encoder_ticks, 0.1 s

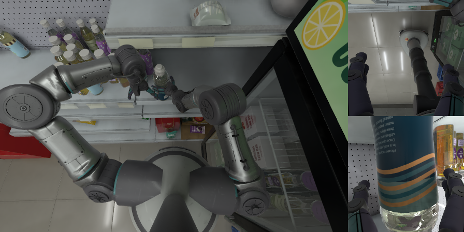R joints 129 -20 23 100 -11 43 -91, 428 87 125, 72 60 -34, -64 77 0, 83, tips 0 -49 96, 8 48 97, -8 48 97. L joints 146 34 52 107 133 79 -37, 297 135 221, 0 0 -100, 0 -100 0, 83, tips 0 50 96, 8 -49 97, -8 -49 97. Torso joints 518. Camera 38 5 683, 39 3 -92, 8 -100 0
3511,1823,2309,3185,1920,2538,1009,83,0,-49,96,8,48,97,-8,48,97,3714,2432,2637,3270,3558,2949,1633,83,0,50,96,8,-49,97,-8,-49,97,518

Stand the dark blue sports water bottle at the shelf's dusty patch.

3483,1830,2318,3151,1925,2521,983,83,0,-49,96,8,48,97,-8,48,97,3712,2432,2635,3273,3556,2944,1634,83,0,50,96,8,-49,97,-8,-49,97,520
